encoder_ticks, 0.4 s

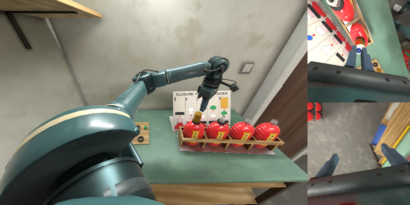R joints -23 125 34 115 -58 82 -140, 377 -299 343, 0 0 -100, 0 100 0, 110. L joints 90 46 -76 83 -91 105 -41, 521 283 288, -1 0 -100, -98 -21 1, 13. Torso joints 440. Base. Head 56 32. Camera 79 74 589, 47 70 -54, 83 -56 0
1791,3469,2431,3359,1384,2985,456,110,3077,2576,1186,2994,1011,3243,1578,13,440,0,0,2048,2685,2417

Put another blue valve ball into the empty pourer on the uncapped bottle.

1792,3469,2431,3359,1385,2985,456,110,3092,2372,1161,2719,963,3205,1471,10,440,0,0,2048,2684,2417
